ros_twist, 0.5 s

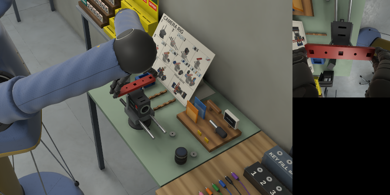R 593 19 209, -3 5 -100, -93 -36 1, 152, tips 0 -108 166, 15 105 169, -15 105 169. Base. Camera 406 -1204 1342, 14 70 -70, 98 -20 -1

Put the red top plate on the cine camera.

twist: {linear: {x: 0.003, y: -0.002, z: -0.028}, angular: {x: 0.00, y: 0.00, z: 0.00}}
gripper: {position: 0.152}
thumb: {thumb_x: 0.000, thumb_y: 0.000, thumb_z: 0.000}
index: {index_x: 0.000, index_y: 0.000, index_z: 0.000}
middle: {middle_x: 0.000, middle_y: 0.000, middle_z: 0.000}
cmd_vel: {linear: {x: 0.000, y: 0.000}, angular: {z: 0.000}}
